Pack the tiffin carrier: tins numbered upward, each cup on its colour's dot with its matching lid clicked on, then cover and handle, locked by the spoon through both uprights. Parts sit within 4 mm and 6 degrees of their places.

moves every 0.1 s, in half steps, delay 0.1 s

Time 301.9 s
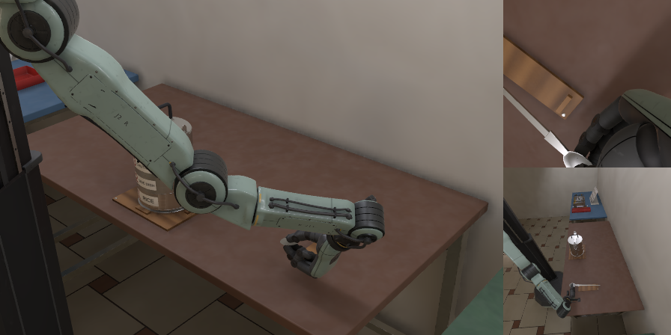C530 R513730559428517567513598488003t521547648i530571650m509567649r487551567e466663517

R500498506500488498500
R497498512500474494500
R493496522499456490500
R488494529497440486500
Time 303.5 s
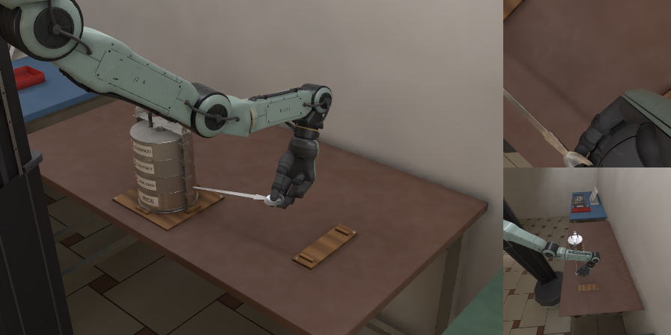C530 R505713594469541414514591538003t521547648i530571650m509567649r487551567e463645569

R491448582500426500500
R491448580500426500500
R491448576498426502500
R493446576496426502500
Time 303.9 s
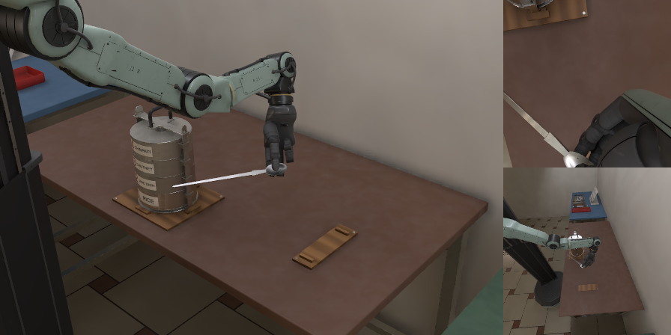C530 R505702609515540410494591540002t521548647i530571650m508567649r487551567e453643581

R491448574498426500500
R492448572498426498500
R494448568498426498500
R496448566498426498500
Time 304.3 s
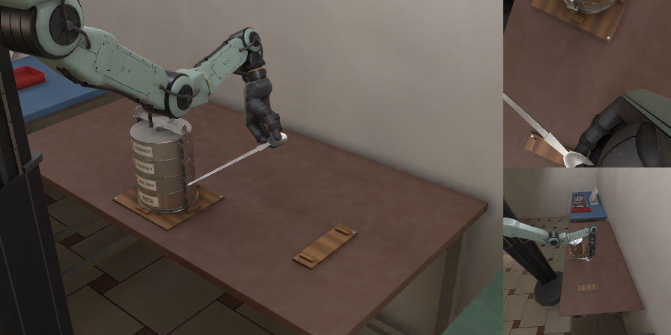C530 R506691627562539432475592530002t521548647i530571650m508568649r487551567e441647585

R498448566498424498500
R498450566496424498500
R500448564496426496500
R502450564498426496500
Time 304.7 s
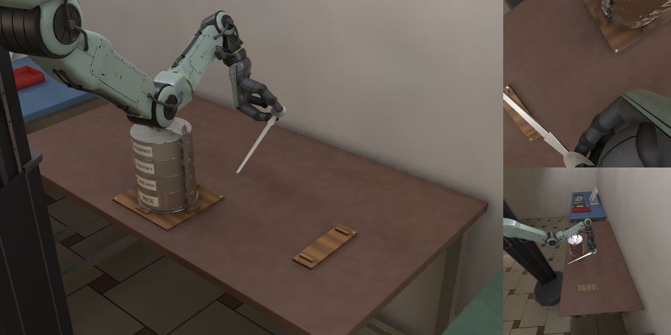C530 R507679644590537477464593510002t521548647i530571650m508568649r487551567e434652583

R504452558498430496500
R505456552498438498500
R505468540498454498500
R504482524500472498500
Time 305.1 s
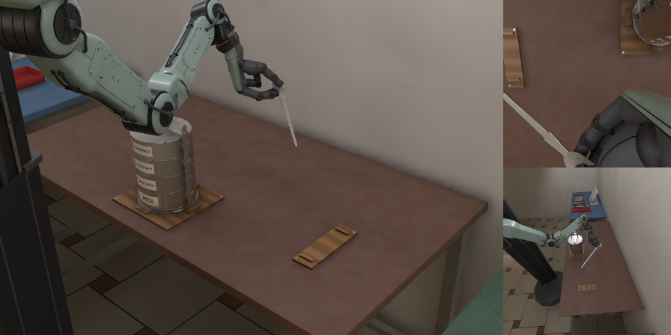C530 R508669658591535522465594492002t521548647i530571650m508568649r487551567e433654581

R501492510500488498500
R500498502500496500500
hold
hold
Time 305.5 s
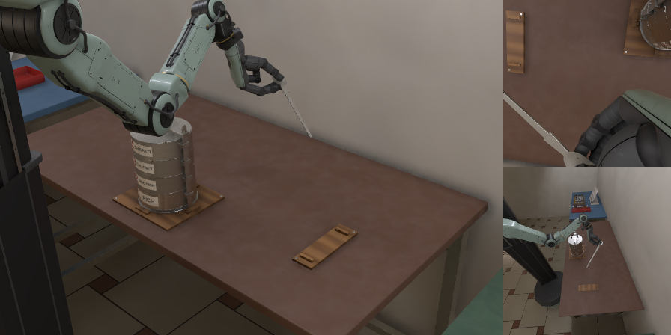C530 R508669659590535525466594491002t521548647i530571650m508568649r487551567e433655581

hold
hold
B498500501
B491500504
B481500509
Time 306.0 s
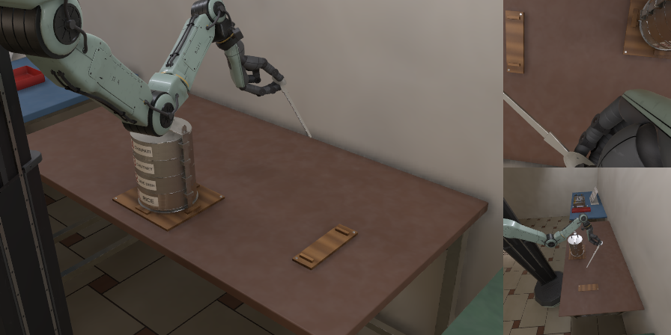C530 R506669660590536525465593491002t521548647i530571650m508568649r487551567e431655582

R494498502498500498500 B470500513
B462499517
B455499520
B449499521
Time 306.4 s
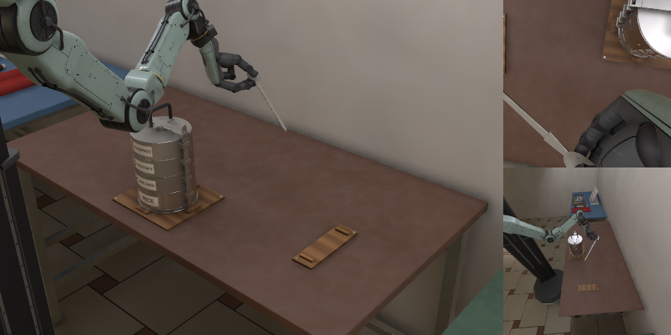C530 R483669671589535530467594489002t521548647i530571650m508568649r487551567e413655589

R500498500 B444499523
B442499526
B442499526
B443499526
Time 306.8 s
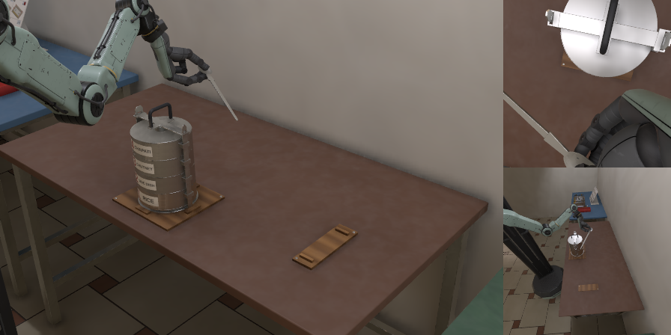C530 R442669686586535537468594486002t521548647i530571650m508568649r487551567e383654597

R500500498 B446499524
B451499522
B458499519
R504500496 B466499515
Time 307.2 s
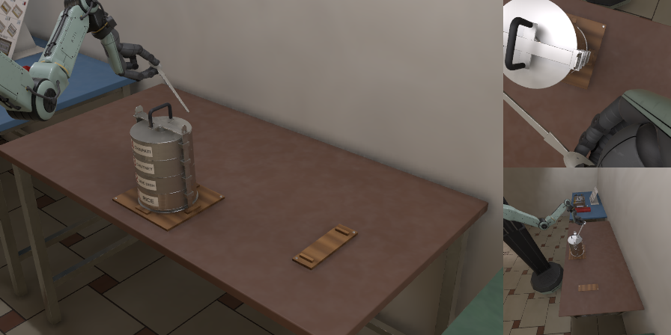C530 R414669695584535542469594484002t521548647i530571650m508568649r487551567e357655603

B475500510
R506500498 B484500506
B494500504
B500500511
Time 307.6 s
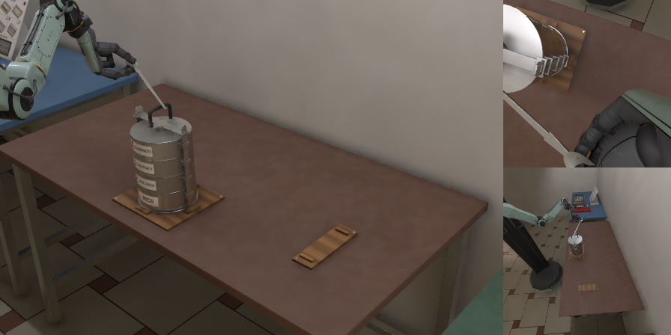C530 R403668697583535544469594484002t521548647i530571650m508568649r487551567e347655605

B501500524
R498500502 B500500538
B500500546
B500500549
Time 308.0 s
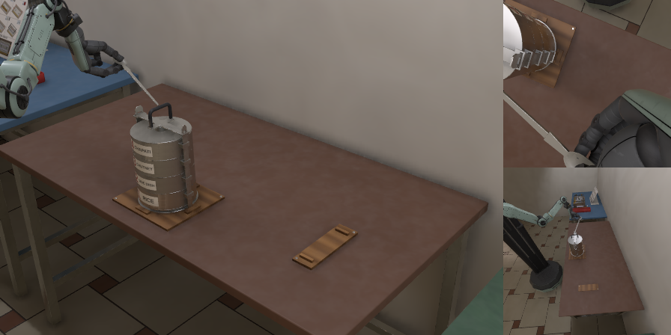C530 R382669707577535554471594480002t521548647i530571650m508568649r487551567e340655608

B500500547
B500500539
B500500526
Rt497509497m500496499 B500500511
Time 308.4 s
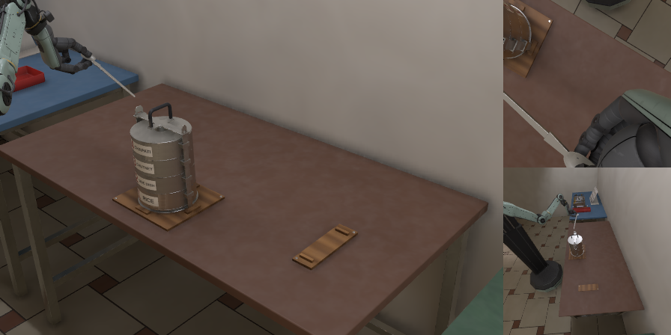C530 R365669713571535561474594477002t521548647i530571650m508568649r487551567e331655611

R502500498
hold
hold
hold
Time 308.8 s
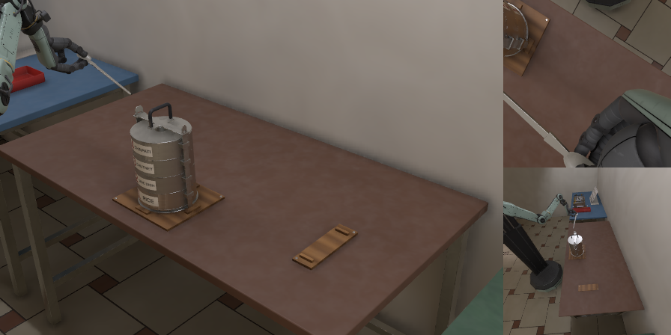C530 R365669713571535561474594477003t520548647i530571650m508568650r487551567e331655611

hold
hold
R488524499509496491500
R474554500519492479500
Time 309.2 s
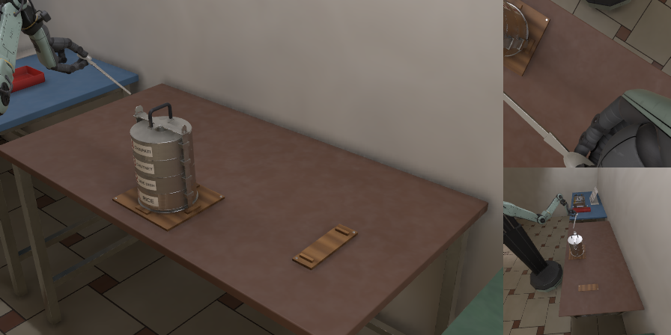C530 R364671713571532563476595479003t520548647i530571650m508568650r487551567e331657609

R458584501521488477500
R452602503517486477500
R466606500498488474500
R484600495478490471500
